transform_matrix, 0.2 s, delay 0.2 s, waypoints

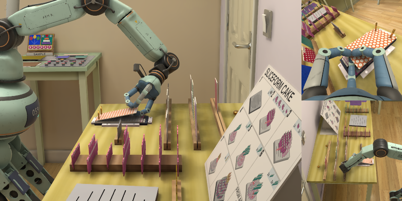R 469 -209 50, -44 -78 -44, -40 61 -69, 8, tips 0 -9 133, 8 4 133, -15 8 146. Base. Camera 602 -1570 463, -5 96 -27, 100 5 -2
matrix: -0.802 -0.401 -0.442 0.469 0.128 0.607 -0.784 -0.209 0.583 -0.686 -0.436 0.050; gripper: 0.008; thumb: 0.000 -0.009 0.133; index: 0.008 0.004 0.133; middle: -0.015 0.008 0.146
base: 0.000 0.000 0.000

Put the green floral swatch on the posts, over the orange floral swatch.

matrix: -0.802 -0.402 -0.441 0.489 0.127 0.607 -0.784 -0.208 0.583 -0.685 -0.436 0.060
